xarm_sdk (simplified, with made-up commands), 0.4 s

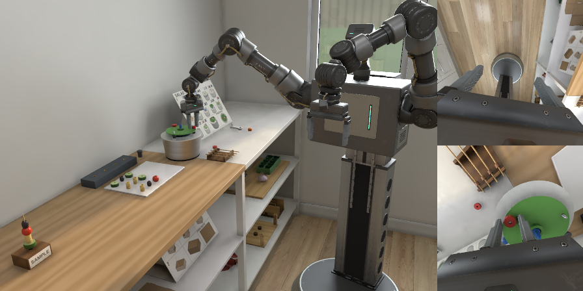R 252 -753 155, 0 0 -100, 99 -13 0, 34. L 453 56 300, 0 0 -100, 0 -100 0, 110. Base. Camera 1612 593 743, -71 -62 -34, -64 76 -4
right.set_servo_cartesian([252.3, -753.3, 155.0, 180.0, 0.2, 82.8])
right.set_gripper_position(260)
left.set_servo_cartesian([452.9, 56.2, 300.0, -180.0, 0.0, 0.0])
left.set_gripper_position(850)
base.move(0.0, 0.0, 0.0)

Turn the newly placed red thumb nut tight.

right.set_servo_cartesian([251.9, -753.2, 154.8, 180.0, 0.2, 82.4])
right.set_gripper_position(0)
left.set_servo_cartesian([453.1, 56.2, 299.9, -180.0, 0.0, 0.1])
